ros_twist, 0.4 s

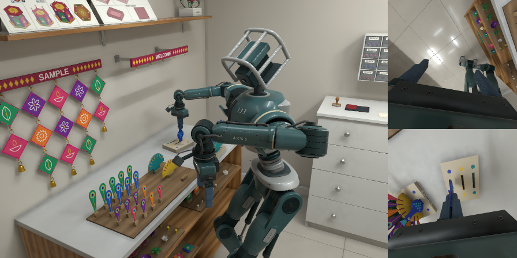R 294 -606 914, 0 1 -100, 62 -78 -1, 2. L 362 408 1081, 0 0 -100, 0 -100 0, 110. Base. Camera 534 1223 1632, -16 -91 -37, -98 19 -3

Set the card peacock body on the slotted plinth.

right_twist: {linear: {x: 0.000, y: -0.015, z: -0.026}, angular: {x: 0.01, y: 0.00, z: -0.02}}
right_gripper: {position: 0.000}
left_twist: {linear: {x: 0.000, y: 0.000, z: 0.000}, angular: {x: 0.00, y: 0.00, z: 0.00}}
left_gripper: {position: 0.110}
cmd_vel: {linear: {x: 0.000, y: 0.000}, angular: {z: 0.000}}
